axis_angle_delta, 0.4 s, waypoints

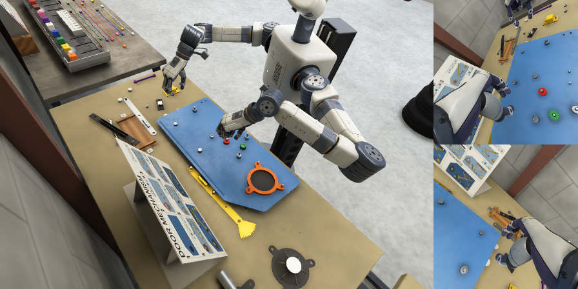R 580 5 170, -1 0 -100, 87 50 0, 43, tips 15 17 125, 24 75 126, 6 76 126, -10 40 66, -22 39 59. L 419 300 164, 0 0 -100, -91 42 0, 27, tips 15 -26 124, 24 -67 126, 6 -67 125, -10 -40 66, -21 -39 59. Base. Camera 649 852 826, -20 -61 -77, -97 24 6

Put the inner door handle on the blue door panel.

right position: 6.5 -7.9 -4.7; rotation: -0.01 -0.02 -1.00 22.1; gripper: 3.1; thumb: 0.0 0.5 0.0; index: 0.0 -0.4 0.0; middle: 0.0 -0.4 0.0; ring: -0.1 0.0 0.0; little: 0.1 0.0 -0.1
left gripper: 2.7; thumb: 0.0 0.0 0.0; index: 0.0 0.0 -0.1; ring: 0.0 0.0 0.0; little: 0.0 0.0 0.0
base: 0.0 0.0 0.0
